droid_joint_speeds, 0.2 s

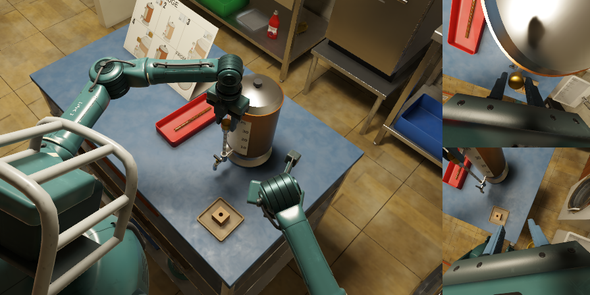R joints 92 41 -69 115 -94 90 35, 452 -99 321, 33 26 -91, 62 -78 1, 49. L joints 96 31 -88 74 93 -97 -121, 555 183 247, 0 0 -100, 28 -96 0, 37. Torso joints 493. Base. Camera 76 -329 1120, 39 43 -82, 77 -64 3

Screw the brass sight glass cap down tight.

[0.00, 0.00, 0.00, 0.00, 0.00, 0.00, 0.00, 0.55, 0.02, -0.01, 0.01, -0.01, 0.01, -0.02, 0.00, 0.60, 0.000, 0.000, 0.000, 0.00]
